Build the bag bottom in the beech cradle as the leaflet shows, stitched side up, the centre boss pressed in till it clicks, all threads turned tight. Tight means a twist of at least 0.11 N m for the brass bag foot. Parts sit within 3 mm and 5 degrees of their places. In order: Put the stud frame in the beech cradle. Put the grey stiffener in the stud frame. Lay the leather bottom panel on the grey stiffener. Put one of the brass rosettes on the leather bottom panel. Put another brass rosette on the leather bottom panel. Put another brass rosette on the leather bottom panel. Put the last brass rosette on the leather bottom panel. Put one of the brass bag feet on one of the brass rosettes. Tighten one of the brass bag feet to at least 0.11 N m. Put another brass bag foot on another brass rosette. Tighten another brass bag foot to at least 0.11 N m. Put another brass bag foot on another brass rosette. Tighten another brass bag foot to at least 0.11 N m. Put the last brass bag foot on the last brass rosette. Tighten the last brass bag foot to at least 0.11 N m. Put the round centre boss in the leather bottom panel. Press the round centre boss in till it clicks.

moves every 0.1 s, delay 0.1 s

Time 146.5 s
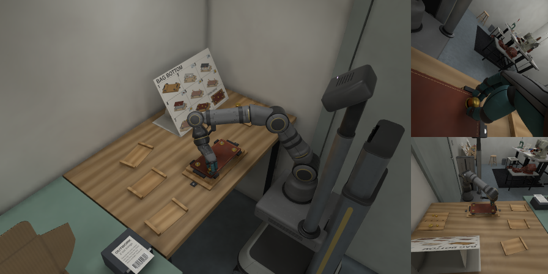C541 R507740476500600500545500411019t512524604i520555606m505555606e570691496

R501499501500506500500t500501500i500499499m500494499
R501499501500509500500t500499500i500499499m500494499
R501499501500514500500t501505499i499495499m500498499
R500499501500525501500t501511497i499493499m500497498
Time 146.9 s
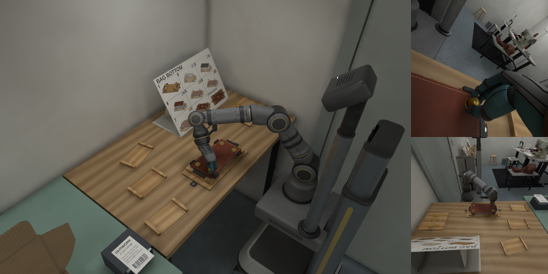C541 R507740476500600500541500409012t512526605i520552606m505550606e571690496

R500499501500537501500t502516495i499491498m500495497
R500499501500550500500t502513496i499493498
R500499501500560500500t503510497i499494498m500496498
R501499501499565500500
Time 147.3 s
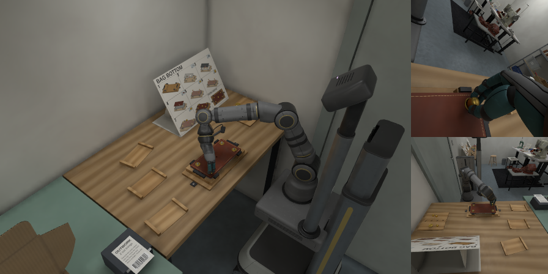C541 R507740476500600501505501400010t511527604i521550606m505549605e580685494

R501499501500568501500t503511497
R501499501500568501500t503513496i498494498m500495498
R501499501500568501500t504514495i498493497
R501499501500567501500t504515495m499494497
